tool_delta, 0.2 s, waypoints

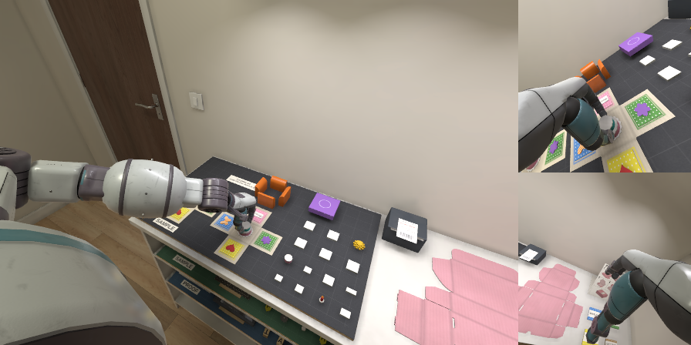R 695 189 64, 0 100 0, 63 0 77, 119, tips 21 -14 152, 30 130 154, 6 130 155. L -50 669 577, 0 100 0, -50 0 -87, 18, tips 22 -30 153, 23 -82 155, 9 -55 79. Base. Head 39 37. Camera 723, 0 60 80, 100 0 0

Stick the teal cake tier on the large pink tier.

R500500499500500500500t500500500 L500500498500500500501t500501500i500499500m500500500 B499500500 E497500
